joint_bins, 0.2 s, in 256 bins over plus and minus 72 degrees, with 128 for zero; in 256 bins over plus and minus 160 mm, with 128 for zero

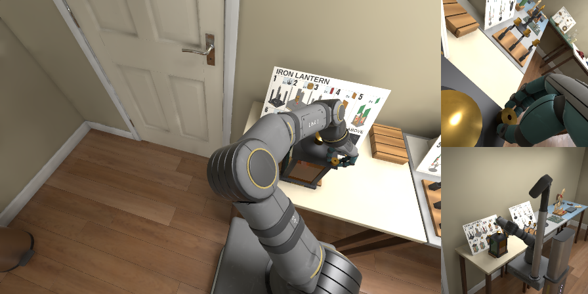R joints 108 -51 93 117 18 55 75, 413 -80 199, 0 1 -100, -8 -100 -1, 18, tips 13 24 104, 19 56 105, 5 55 105. Torso joints 568. Base. Head 16 56. Camera 8 179 748, 54 15 -83, 28 -96 0

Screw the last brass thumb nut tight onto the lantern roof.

146 118 132 110 136 158 154 11 128 130 127 128 127 127 128 128 128 128 128 128 128 128 128
